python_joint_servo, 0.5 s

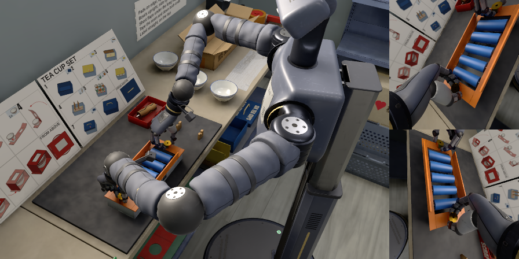R joints 86 30 -109 117 53 -61 67, 435 -36 79, -17 -11 -98, 84 51 -20, 20, tips 15 29 124, 24 63 124, 7 65 125, -10 43 56, -22 41 51. L joints 93 52 -115 99 89 -42 -3, 524 219 78, -13 16 -98, -63 75 20, 19, tips 18 -27 124, 25 -62 125, 6 -61 125, -10 -42 56, -22 -41 51. Torso joints 761. Base. Camera 204 921 1055, 10 -73 -68, -99 -17 3
right.servo_j([1.506, 0.529, -1.903, 2.039, 0.922, -1.067, 1.171])
right.gripper.move(0.020)
right.move_thumb(0.015, 0.029, 0.124)
right.move_index(0.024, 0.063, 0.124)
right.move_middle(0.007, 0.065, 0.125)
right.move_ring(-0.010, 0.043, 0.056)
right.move_little(-0.022, 0.041, 0.051)
left.servo_j([1.616, 0.909, -2.011, 1.736, 1.555, -0.726, -0.058])
left.gripper.move(0.019)
left.move_thumb(0.018, -0.027, 0.124)
left.move_index(0.025, -0.062, 0.125)
left.move_middle(0.006, -0.061, 0.125)
left.move_ring(-0.010, -0.042, 0.056)
left.move_little(-0.022, -0.041, 0.051)
torso.move(0.761)
base.move(0.000, 0.000, 0.000)

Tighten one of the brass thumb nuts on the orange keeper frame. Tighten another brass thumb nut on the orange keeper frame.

right.servo_j([1.495, 0.517, -1.888, 2.042, 0.905, -1.116, 1.252])
right.gripper.move(0.005)
right.move_thumb(0.020, 0.049, 0.117)
right.move_index(0.022, 0.053, 0.121)
right.move_middle(0.006, 0.059, 0.123)
right.move_little(-0.021, 0.041, 0.052)
left.servo_j([1.606, 0.908, -1.995, 1.719, 1.613, -0.743, -0.182])
left.gripper.move(0.005)
left.move_thumb(0.013, -0.045, 0.118)
left.move_index(0.023, -0.052, 0.122)
left.move_middle(0.006, -0.052, 0.121)
left.move_ring(-0.010, -0.043, 0.056)
left.move_little(-0.021, -0.041, 0.051)
